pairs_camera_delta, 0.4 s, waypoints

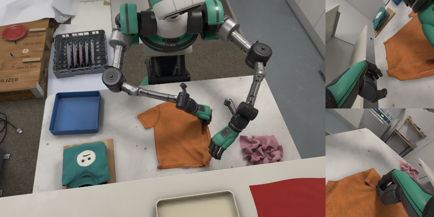R 192 49 1243, 2 53 85, 100 -9 3, 0, tips 16 48 119, 21 58 124, 5 58 123, -13 57 122, -28 59 110. L 244 180 1064, 11 73 67, 91 -35 23, 36, tips 15 -21 124, 21 -72 125, 4 -73 125, -13 -73 122, -27 -75 109. Base. Camera 1093, 2 -53 -85

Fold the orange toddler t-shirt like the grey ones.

R: position x=+3 y=+0 z=+0 thumb thumb_x=+3 thumb_y=+17 thumb_z=-8 index index_x=-1 index_y=-16 index_z=-6 middle middle_x=+0 middle_y=-6 middle_z=-2 ring ring_x=+0 ring_y=-3 ring_z=+0 little little_x=+0 little_y=-3 little_z=+0 | L: position x=+0 y=+0 z=+0 grip=-1 thumb thumb_x=+0 thumb_y=+0 thumb_z=+0 index index_x=+0 index_y=+0 index_z=+0 middle middle_x=+0 middle_y=+0 middle_z=+0 ring ring_x=+0 ring_y=+0 ring_z=+0 little little_x=+0 little_y=+0 little_z=+0 | base forward=+0 left=+0 turn_left=+0.0
